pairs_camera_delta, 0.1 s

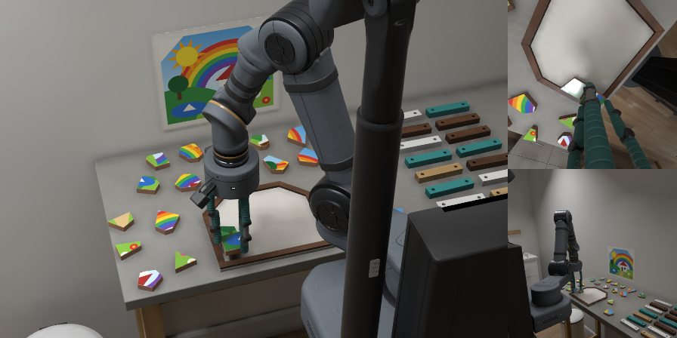R -37 130 1579, 2 77 64, 100 -5 3, 51. Base. Camera 1947, -2 -76 -64

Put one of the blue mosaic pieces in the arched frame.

position x=-1 y=+0 z=+1 grip=-9 | base forward=+0 left=+0 turn_left=+0.0
